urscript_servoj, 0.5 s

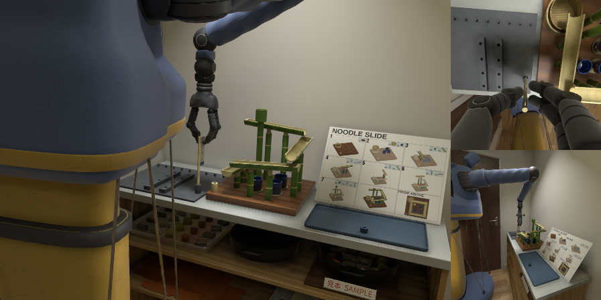R joints 104 26 -121 115 -62 3 -83, 647 -86 1018, -3 1 -100, -19 -98 0, 8, tips 0 -16 176, 15 14 178, -15 16 178. Torso joints 864. Base. Camera -751 -500 1341, 94 22 -24, 23 -97 3
servoj([1.8171, 0.4608, -2.1205, 2.0112, -1.0830, 0.0466, -1.4553])
rq_move(241)
set_thumb([0.000, -0.016, 0.176])
set_index([0.015, 0.014, 0.178])
set_middle([-0.015, 0.016, 0.178])
set_torso([0.864])
set_base([0.000, 0.000, 0.0000])

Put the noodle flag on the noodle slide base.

servoj([1.8202, 0.4620, -2.1191, 2.0128, -1.0849, 0.0493, -1.4548])
rq_move(255)
set_thumb([0.000, -0.011, 0.177])
set_index([0.015, 0.008, 0.178])
set_middle([-0.015, 0.009, 0.178])
set_base([0.000, 0.000, -0.0001])
